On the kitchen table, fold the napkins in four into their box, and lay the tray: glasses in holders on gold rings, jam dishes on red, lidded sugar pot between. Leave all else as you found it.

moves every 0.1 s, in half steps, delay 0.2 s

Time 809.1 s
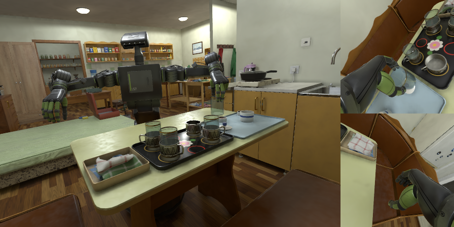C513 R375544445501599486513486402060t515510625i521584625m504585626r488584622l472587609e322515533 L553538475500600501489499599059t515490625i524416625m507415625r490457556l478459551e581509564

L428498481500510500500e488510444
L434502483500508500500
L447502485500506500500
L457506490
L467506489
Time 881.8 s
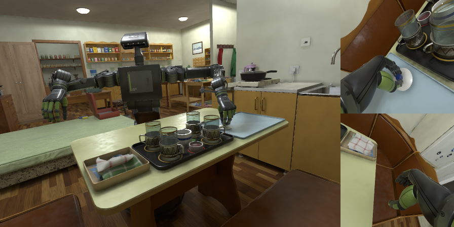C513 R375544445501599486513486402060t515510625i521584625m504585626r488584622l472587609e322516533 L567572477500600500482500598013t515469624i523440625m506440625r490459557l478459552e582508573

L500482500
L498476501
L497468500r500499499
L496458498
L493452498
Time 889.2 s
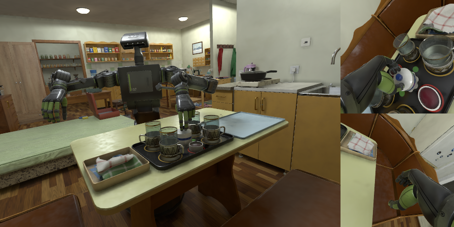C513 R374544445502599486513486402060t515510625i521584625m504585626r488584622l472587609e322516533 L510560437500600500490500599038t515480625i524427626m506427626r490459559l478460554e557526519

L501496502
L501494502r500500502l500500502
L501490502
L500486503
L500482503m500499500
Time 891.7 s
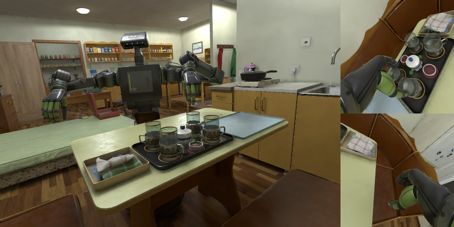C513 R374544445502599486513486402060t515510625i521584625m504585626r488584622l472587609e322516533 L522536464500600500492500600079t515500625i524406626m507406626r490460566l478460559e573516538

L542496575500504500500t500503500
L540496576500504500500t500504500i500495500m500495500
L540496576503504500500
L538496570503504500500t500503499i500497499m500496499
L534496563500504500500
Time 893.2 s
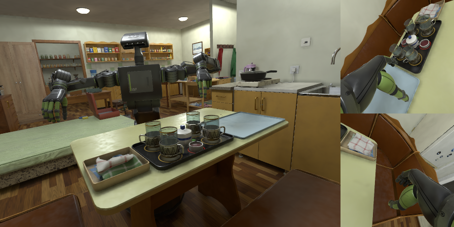C513 R374544445502599486513486402060t515510625i521584625m504585626r488584622l472587609e322516533 L542535499500600500500500600096t515510624i524396625m507396626r490460566l478460559e580499589

hold
hold
hold
hold
hold
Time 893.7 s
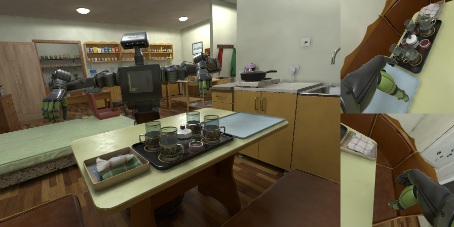C513 R374544445502599486513486402060t515510625i521584625m504585626r488584622l472587609e322516533 L542535499500600500499500600096t515510624i524396625m507396626r490460566l478460559e580499589

done
